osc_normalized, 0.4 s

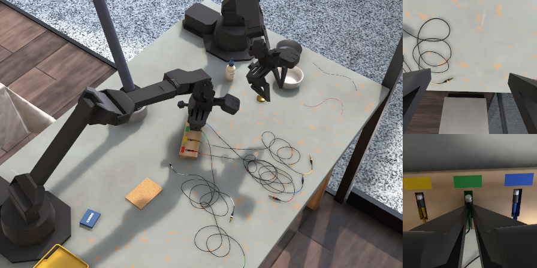R 209 54 29, -1 -1 -100, -48 88 0, 4. L 354 233 132, 47 1 -88, 1 100 2, 66. Camera 821 -881 1338, -34 54 -77, 81 59 5

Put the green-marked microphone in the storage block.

[-0.004, -0.002, -0.003, 0.000, 0.000, 0.000, 0.42, 0.000, 0.000, 0.000, 0.000, 0.000, 0.000, -1.00]
